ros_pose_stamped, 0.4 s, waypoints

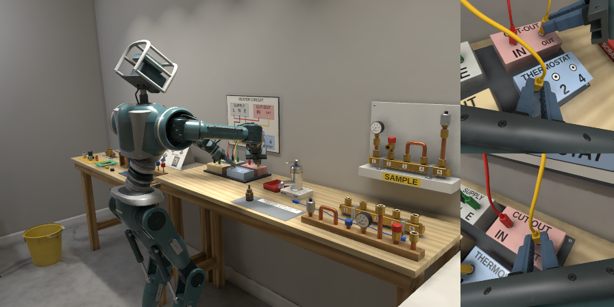R 636 -101 83, 59 47 -66, 64 -77 1, 12. L 536 -5 77, 58 -50 -65, -66 -75 -1, 12. Base. Camera -826 -1535 594, 64 73 -22, 74 -67 -4
right_pose: {position: {x: 0.6365, y: -0.1008, z: 0.0829}, orientation: {x: -0.856, y: -0.310, z: -0.391, w: 0.133}}
right_gripper: {position: 0.0118}
left_pose: {position: {x: 0.5359, y: -0.0053, z: 0.0774}, orientation: {x: 0.850, y: -0.319, z: 0.394, w: 0.145}}
left_gripper: {position: 0.0119}
base: {forward: 0.0000, left: 0.0000, turn_left: 0.000}

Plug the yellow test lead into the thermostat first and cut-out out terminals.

right_pose: {position: {x: 0.6338, y: -0.1034, z: 0.0539}, orientation: {x: -0.867, y: -0.313, z: -0.365, w: 0.127}}
right_gripper: {position: 0.0000}
left_pose: {position: {x: 0.5323, y: -0.0016, z: 0.0523}, orientation: {x: 0.862, y: -0.320, z: 0.368, w: 0.137}}
left_gripper: {position: 0.0000}
base: {forward: 0.0001, left: 0.0000, turn_left: 0.000}
